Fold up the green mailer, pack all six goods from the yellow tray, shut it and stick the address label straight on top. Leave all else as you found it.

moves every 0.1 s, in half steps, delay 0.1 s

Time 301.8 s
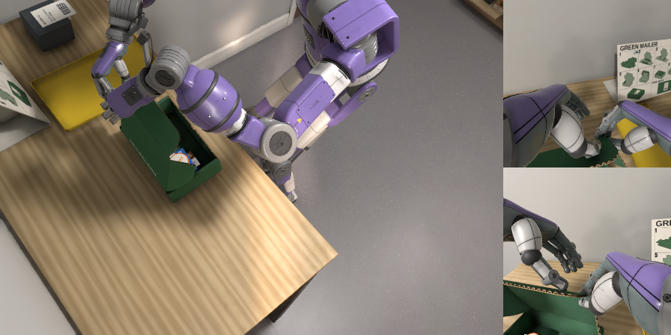C560 R446746434538576448420500440000t515538624i521549625m504551624r487548621e463718547 L449735427484583553575475562048t518481624i521417626m504417626r487417622e537731402

R494512496 Lt494515501
R494512496 Lt492517500
L500516508t491518500
R496514498 Lt491520500
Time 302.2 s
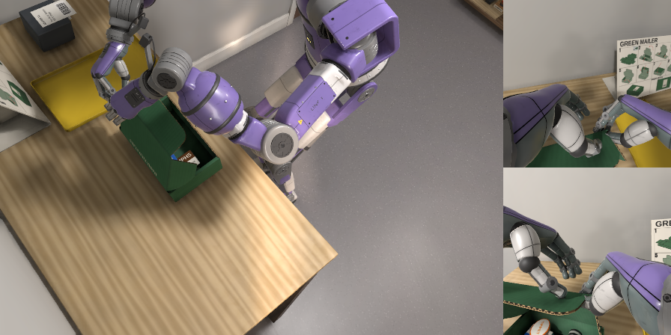C560 R446746434538576447420499440000t514537624i521548625m505551624r488547621e463719547 L450737428485582555574473561048t519481624i521418626m504418626r487417622e538733402

R494514496 L498514506t490521499
R490512492506500494500 L494514500500502498500t490522499
R486508490510500490500 L490512498502502496500t490522498
R484506490510500490500t507538480i497481489m499496498 L490510496502502494500t490522498
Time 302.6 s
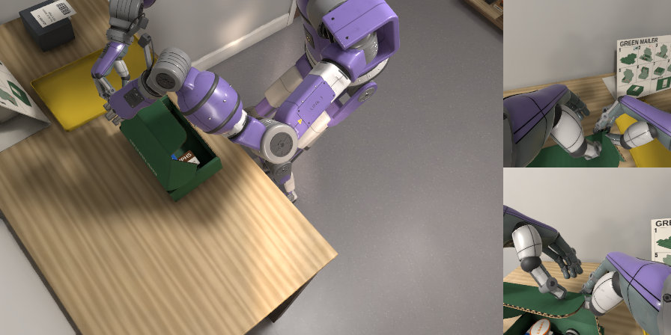C560 R446746434539576448420500440000t514537624i521548625m505550624r488547621e463719546 L449737428485582555574473561051t517484624i521418626m504418626r487417622e537732402

R484506490510500490500 L490508496502502494500t490522498
R486506492512502490500 L490506496502500494500
R486506492512502488500 L490508496504500494500t490520497
R486506492510500488500 L490510496504502494500
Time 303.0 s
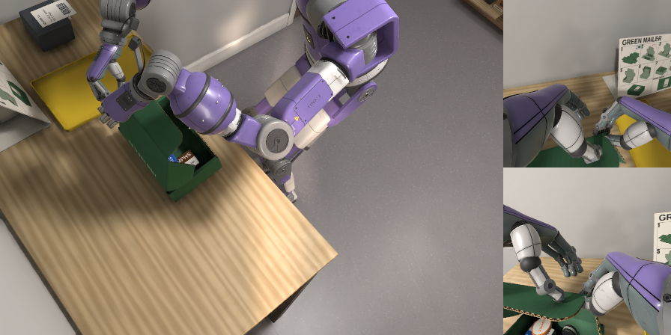C560 R444747432543576452420508441000t513537624i522548624m504551624r488547621e463717542 L447737426489581557573468560056t515489625i521418626m504418626r487417622e534730403

R486508492510500488500t509538480i497482491m501496499 L488508494502502494500t491517497
R486508492512500488500 L488508494502502494500t492514497
R488510492510500490500 L490510496502502494500t493511497
R488512494510500490500t510539480i497481490m500495498r501494497 L492510496502500496500t493509498
